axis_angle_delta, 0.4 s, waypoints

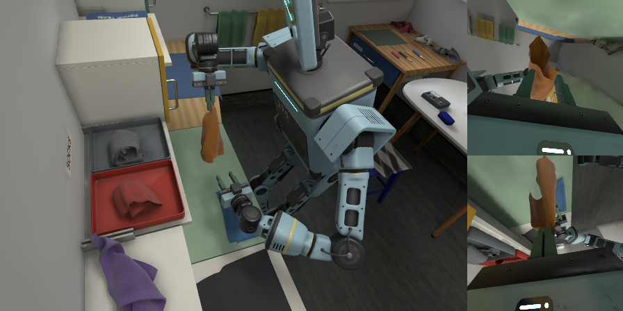R 404 -70 376, 5 50 -87, -100 9 0, 2. L 388 88 159, 7 -99 -13, 100 7 0, 40. Base. Camera 657 667 1012, -30 -59 -75, -93 35 10

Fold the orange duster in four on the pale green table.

right position: 0.0 0.0 0.0; rotation: 0.16 -0.09 0.98 0.1; gripper: 0.0
left position: 0.0 0.0 0.0
base: 0.0 0.0 0.0
